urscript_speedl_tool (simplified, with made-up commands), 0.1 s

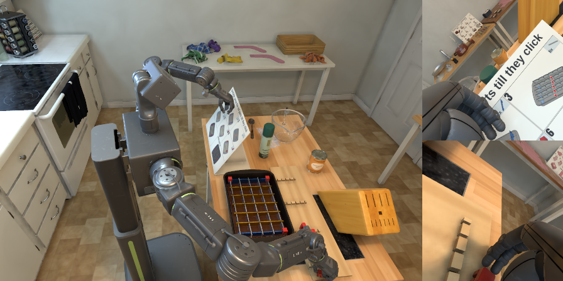R 419 952 417, -5 100 1, 96 5 -27, 23, tips 13 22 104, 20 57 105, 6 57 105, -9 34 55, -18 33 50. L 94 721 1086, 6 100 -1, -99 6 11, 9, tips 13 -29 104, 20 -50 106, 5 -50 105, -8 -33 55, -18 -33 50. Base. Camera 1894, 2 64 77, 100 -3 0

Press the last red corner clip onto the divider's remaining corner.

right: speedl(in_tool([0.000, 0.000, 0.000, 0.00, 0.00, 0.00]), a=5)
right: rq_move(187)
right: set_thumb([0.001, 0.026, 0.000])
right: set_index([0.000, -0.023, 0.000])
right: set_middle([0.000, -0.026, 0.000])
right: set_ring([0.000, 0.000, 0.000])
right: set_little([0.000, 0.000, 0.000])
left: speedl(in_tool([0.000, 0.000, 0.000, 0.00, 0.00, 0.00]), a=5)
left: rq_move(226)
left: set_thumb([0.000, 0.000, 0.000])
left: set_index([0.000, 0.000, 0.000])
left: set_middle([0.000, 0.000, 0.000])
left: set_ring([0.000, 0.000, 0.000])
left: set_little([0.000, 0.000, 0.000])
set_base([0.000, 0.000, 0.00])
